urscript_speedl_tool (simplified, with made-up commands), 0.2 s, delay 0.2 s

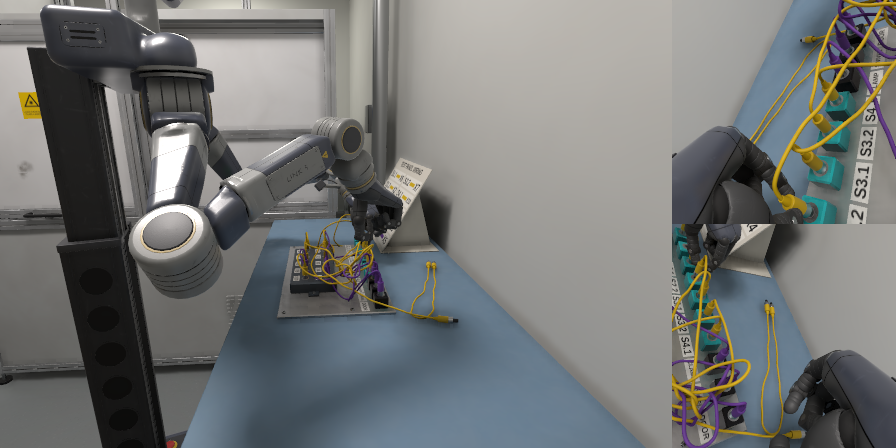R 71 229 711, 0 100 0, 69 0 72, 10, tips 17 29 107, 18 64 108, 7 44 75, -10 40 66, -21 39 60. L 80 331 1029, 4 100 -2, -71 5 71, 1, tips 15 -36 124, 16 -58 125, 7 -45 63, -10 -43 56, -22 -42 51. Base. Camera 405, 0 26 96, 100 1 0

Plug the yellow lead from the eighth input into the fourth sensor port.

right: speedl(in_tool([0.000, 0.000, 0.000, 0.00, 0.00, 0.00]), a=5)
right: rq_move(228)
right: set_thumb([0.000, 0.000, 0.000])
right: set_index([0.000, 0.000, 0.000])
right: set_middle([0.000, 0.000, 0.000])
right: set_ring([0.000, 0.000, 0.000])
right: set_little([0.000, 0.000, 0.000])
left: speedl(in_tool([0.001, 0.003, 0.026, 0.00, 0.00, 0.00]), a=5)
left: rq_move(255)
left: set_thumb([0.000, 0.000, 0.000])
left: set_index([0.000, 0.000, 0.000])
left: set_middle([0.000, 0.000, 0.000])
left: set_ring([0.000, 0.000, 0.000])
left: set_little([0.000, 0.000, 0.000])
set_base([0.000, 0.000, 0.00])
